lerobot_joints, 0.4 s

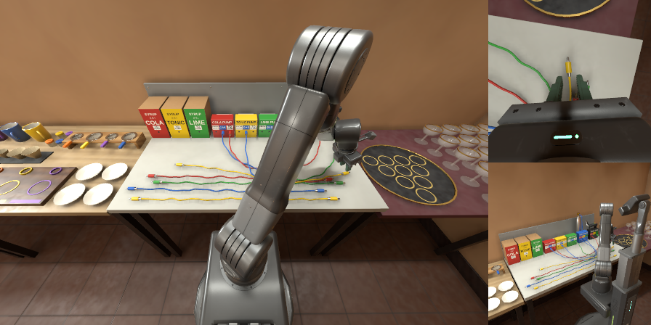R joints 41 35 93 -26 33 54, 402 -451 73, 11 -41 -91, -97 -25 0, 27. Torso joints 397. Base. Head 0 46. Camera -88 -2 600, 70 0 -72, 0 -100 0
{"j1.pos": 41.4, "j2.pos": 35.2, "j3.pos": 93.4, "j4.pos": -25.9, "j5.pos": 32.8, "j6.pos": 53.5, "grip.pos": 24, "t1.pos": 397.3, "forward.pos": 0.0, "left.pos": 0.0, "turn_left.pos": 0.0, "pan.pos": -0.1, "tilt.pos": 45.8}

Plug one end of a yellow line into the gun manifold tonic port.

{"j1.pos": 42.0, "j2.pos": 38.4, "j3.pos": 92.8, "j4.pos": -27.5, "j5.pos": 30.3, "j6.pos": 54.9, "grip.pos": 24, "t1.pos": 397.3, "forward.pos": -0.1, "left.pos": 0.0, "turn_left.pos": 0.0, "pan.pos": -0.1, "tilt.pos": 45.8}
